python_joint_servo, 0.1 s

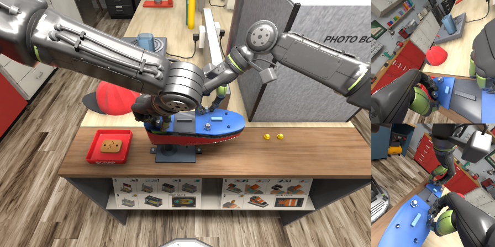R joints 86 36 -80 88 114 -69 -48, 477 -63 1006, -1 3 -100, -12 99 4, 13, tips 15 33 125, 24 61 126, 6 61 125, -10 40 65, -21 39 59. L joints 116 14 -112 115 83 -97 141, 423 74 1005, 1 3 -100, -71 -71 -3, 20, tips 12 -24 124, 23 -60 125, 6 -58 125, -10 -40 65, -21 -39 59. Torso joints 423. Base. Head 0 50. Camera 100 0 1387, 64 0 -77, 0 -100 0
right.servo_j([1.495, 0.624, -1.403, 1.544, 1.996, -1.212, -0.838])
right.gripper.move(0.013)
right.move_thumb(0.015, 0.033, 0.125)
right.move_index(0.024, 0.061, 0.126)
right.move_middle(0.006, 0.061, 0.125)
right.move_ring(-0.010, 0.040, 0.065)
right.move_little(-0.021, 0.039, 0.059)
left.servo_j([2.016, 0.240, -1.959, 1.999, 1.443, -1.689, 2.457])
left.gripper.move(0.020)
left.move_thumb(0.012, -0.024, 0.124)
left.move_index(0.023, -0.060, 0.125)
left.move_middle(0.006, -0.058, 0.125)
left.move_ring(-0.010, -0.040, 0.065)
left.move_little(-0.021, -0.039, 0.059)
torso.move(0.423)
base.move(0.000, 0.000, 0.000)
head.move(-0.001, 0.872)

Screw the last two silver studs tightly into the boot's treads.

right.servo_j([1.549, 0.697, -1.479, 1.684, 1.881, -1.041, -0.515])
right.gripper.move(0.000)
right.move_thumb(0.017, 0.051, 0.118)
right.move_index(0.023, 0.053, 0.123)
right.move_middle(0.006, 0.054, 0.122)
right.move_ring(-0.010, 0.041, 0.063)
right.move_little(-0.020, 0.039, 0.056)
left.servo_j([2.039, 0.331, -1.963, 2.107, 1.311, -1.576, 2.256])
left.gripper.move(0.000)
left.move_thumb(0.016, -0.044, 0.119)
left.move_index(0.022, -0.051, 0.122)
left.move_middle(0.005, -0.050, 0.121)
left.move_ring(-0.010, -0.040, 0.063)
left.move_little(-0.020, -0.040, 0.056)
torso.move(0.419)
